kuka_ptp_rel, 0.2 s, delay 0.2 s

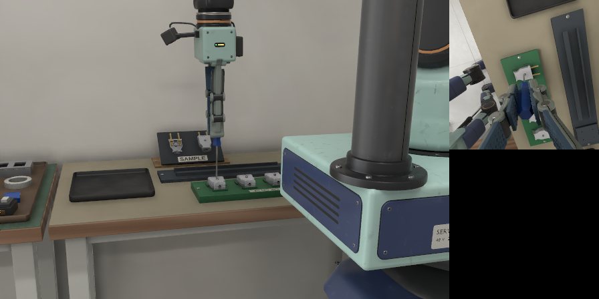R joints -42 23 -20 116 9 43 -72, 419 175 990, 1 -2 -100, 100 -2 1, 17. Torso joints 408. Base. Camera -486 393 1179, 94 -24 -25, -25 -97 1

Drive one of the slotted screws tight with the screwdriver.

PTP_REL {A1 -0.32, A2 0.39, A3 -0.75, A4 -0.36, A5 0.63, A6 0.04, A7 -2.40}
GRIP(0.0)
